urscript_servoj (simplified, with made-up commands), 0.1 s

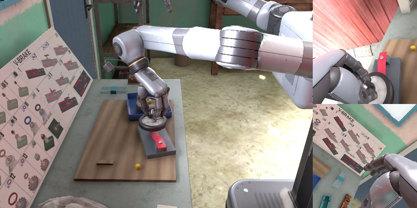R joints 84 71 -39 89 -103 96 -146, 575 -193 332, 0 0 -100, 100 0 0, 96, tips 17 -13 122, 29 106 123, 6 107 125, -18 107 121. L joints 99 41 -92 76 119 -116 -163, 566 156 96, -1 0 -100, 81 -58 -1, 16, tips 23 -28 123, 25 -61 125, 6 -60 124, -14 -43 56. Torso joints 469. Camera 522 952 581, 4 -87 -49, -100 -3 -1
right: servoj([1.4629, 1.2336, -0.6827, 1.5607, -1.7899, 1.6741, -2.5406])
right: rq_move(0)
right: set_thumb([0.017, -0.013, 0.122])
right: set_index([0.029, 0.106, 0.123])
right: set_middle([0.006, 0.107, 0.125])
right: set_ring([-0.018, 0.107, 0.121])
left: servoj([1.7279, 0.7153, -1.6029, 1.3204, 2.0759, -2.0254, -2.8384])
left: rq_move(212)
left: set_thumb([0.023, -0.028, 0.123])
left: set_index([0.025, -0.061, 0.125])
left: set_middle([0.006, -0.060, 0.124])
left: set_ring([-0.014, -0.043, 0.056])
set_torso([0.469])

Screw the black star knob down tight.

right: servoj([1.4638, 1.2333, -0.6828, 1.5617, -1.7902, 1.6749, -2.5395])
left: servoj([1.7250, 0.7189, -1.5990, 1.3142, 2.0881, -2.0252, -2.8151])
left: rq_move(251)
left: set_thumb([0.021, -0.067, 0.104])
left: set_index([0.023, -0.037, 0.115])
left: set_middle([0.006, -0.043, 0.115])
left: set_ring([-0.013, -0.043, 0.056])
